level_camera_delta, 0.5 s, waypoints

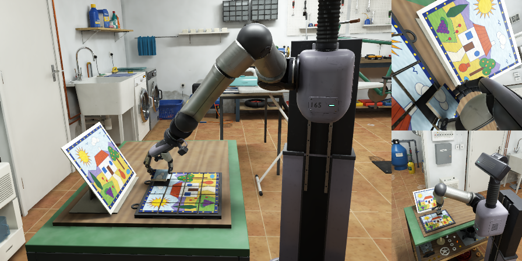R -127 406 982, 3 97 23, -99 0 13, 46, tips 13 10 105, 20 68 105, 6 69 105, -8 36 47. Base. Camera 1266, -1 27 96, 100 4 0

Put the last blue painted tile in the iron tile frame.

R499505492500494499485t501512499i500494500m500495499r500500500 B500500500
